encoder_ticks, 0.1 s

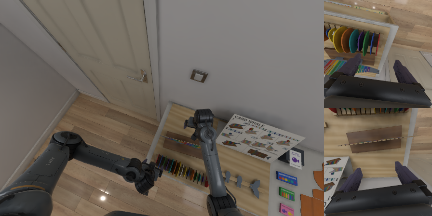R joints 2 1 -14 101 3 -104 17, 432 -157 281, 0 -1 -100, 9 100 -1, 94. L joints 39 30 -113 116 -24 -75 121, 196 56 200, 33 -8 -94, 24 97 0, 94. Torso joints 771. Base. Camera 218 8 1040, 39 5 -92, 13 -99 0
2076,2055,1883,3199,2080,869,2240,94,2496,2389,763,3362,1775,1194,3421,94,771,0,0,2048

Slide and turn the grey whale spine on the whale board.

2080,2076,1842,3192,2124,870,2340,94,2496,2388,762,3362,1775,1194,3421,94,771,0,0,2048
